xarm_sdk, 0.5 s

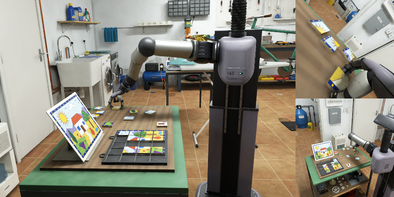R 78 -653 825, 1 -1 -100, 11 -99 1, 46, tips 13 9 105, 20 67 106, 5 67 105, -8 34 54. Base. Camera 1337 -6 1266, -91 -32 -27, -33 94 -4
arm.set_servo_cartesian([77.5, -653.5, 824.5, 179.6, -0.3, 6.0])
arm.set_gripper_position(485)
arm.move_thumb(12.5, 8.8, 104.9)
arm.move_index(19.7, 67.3, 105.6)
arm.move_middle(5.4, 67.5, 105.3)
arm.move_ring(-8.3, 33.9, 53.5)
base.move(0.0, 0.0, 0.0)

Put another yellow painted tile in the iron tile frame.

arm.set_servo_cartesian([85.3, -645.9, 844.5, 179.6, -0.3, 6.0])
arm.set_gripper_position(327)
arm.move_thumb(13.5, 19.9, 103.8)
arm.move_index(19.7, 60.3, 104.6)
arm.move_middle(5.4, 61.5, 104.4)
arm.move_ring(-8.3, 33.9, 49.4)
